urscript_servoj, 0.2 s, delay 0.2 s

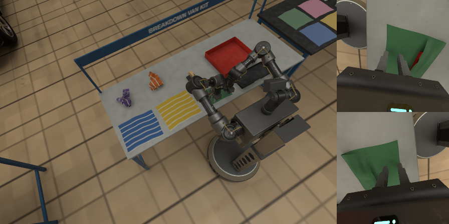R joints 112 7 -114 117 -62 11 112, 425 -61 35, 0 0 -100, -100 6 0, 26. L joints 112 8 -113 117 -63 10 107, 428 67 35, 1 0 -100, 100 -1 1, 26. Torso joints 605. Base. Camera -134 696 1407, 43 -15 -89, -48 -87 -9
servoj([1.9573, 0.1174, -1.9813, 2.0361, -1.0799, 0.1879, 1.9463]) # right
rq_move(195) # right
servoj([1.9493, 0.1349, -1.9744, 2.0391, -1.0968, 0.1779, 1.8602]) # left
rq_move(195) # left
set_torso([0.605])
set_base([0.000, 0.000, 0.0000])

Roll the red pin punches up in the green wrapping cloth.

servoj([1.9414, 0.1126, -1.9845, 2.0522, -1.0778, 0.1653, 1.9636]) # right
servoj([1.9329, 0.1304, -1.9786, 2.0505, -1.0944, 0.1560, 1.8728]) # left
set_base([0.000, 0.000, -0.0001])
